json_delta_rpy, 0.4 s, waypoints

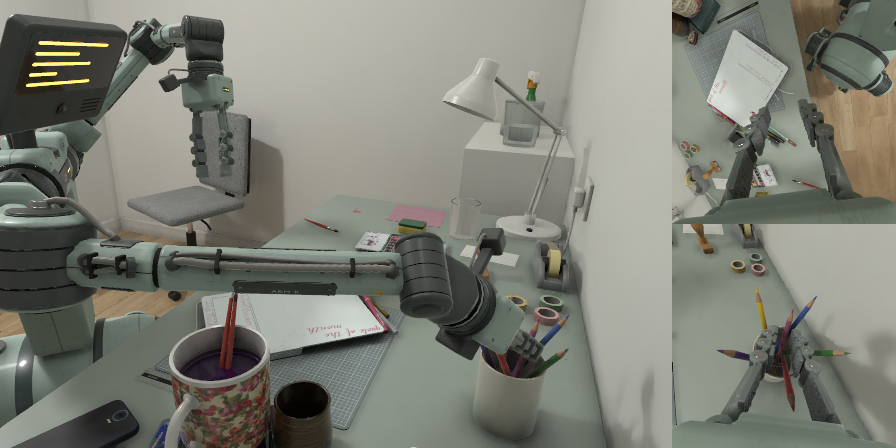R 671 -637 115, 77 19 -61, 24 -97 0, 19. L 384 -128 250, -3 -25 -97, -67 73 -16, 44. Camera 262 -995 452, 37 86 -35, 92 -39 2

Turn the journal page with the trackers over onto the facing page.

{"right": {"position": {"x": -6.0, "y": -2.1, "z": 12.2}}, "left": {"position": {"x": -5.8, "y": -23.5, "z": -54.6}, "rotation": {"roll": -3.3, "pitch": 4.7, "yaw": 11.7}, "grip": 0.08}}
